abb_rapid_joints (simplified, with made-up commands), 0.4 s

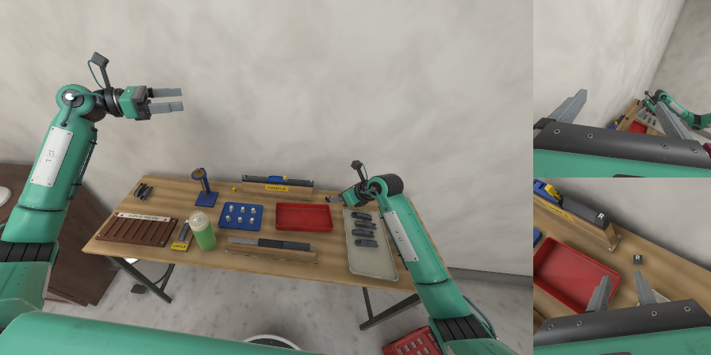R joints 25 25 -18 101 -136 81 -15, 654 -206 96, 44 39 -81, 65 -76 -2, 38. L joints 39 50 -7 100 -63 62 -37, 630 308 466, 44 -89 -7, -89 -45 7, 110. Torso joints 684. Base. Camera 137 10 678, 71 8 -70, 11 -99 0
T_ROB_R: MoveAbsJ [25.2,25.1,-18.3,100.9,-135.8,81.1,-15.1], v10, fine, tool0;
T_ROB_R: g_MoveTo 37.7;
T_ROB_L: MoveAbsJ [39.0,50.2,-6.6,100.2,-63.3,61.9,-37.0], v10, fine, tool0;
T_ROB_L: g_MoveTo 110.0;
Set_torso [683.6];
Set_base [0.0,0.0,0.0];

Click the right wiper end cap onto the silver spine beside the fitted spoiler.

T_ROB_R: MoveAbsJ [26.7,24.8,-18.0,97.7,-139.3,79.9,-11.9], v100, fine, tool0;
T_ROB_L: MoveAbsJ [38.9,50.2,-6.6,100.3,-63.2,61.8,-37.0], v10, fine, tool0;
